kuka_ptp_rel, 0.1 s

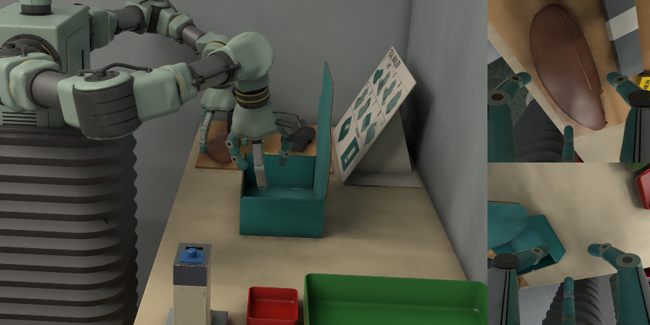R joints 98 56 -87 104 -109 97 -11, 510 -249 189, 14 27 -95, -85 -46 -26, 69, tips 0 -43 147, 37 21 147, -37 21 147. L joints 91 72 -105 120 -124 93 24, 385 373 36, 0 0 -100, 100 7 0, 128, tips 0 72 147, 62 -36 147, -62 -36 147. Torso joints 317. Base. Camera 515 -1665 707, -3 94 -34, 100 4 3

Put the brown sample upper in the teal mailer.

R: GRIP(69.6)
L: PTP_REL {A1 -0.45, A2 -0.13, A3 -0.15, A4 -0.26, A5 -0.13, A6 -0.61, A7 0.22}
L: GRIP(128.0)
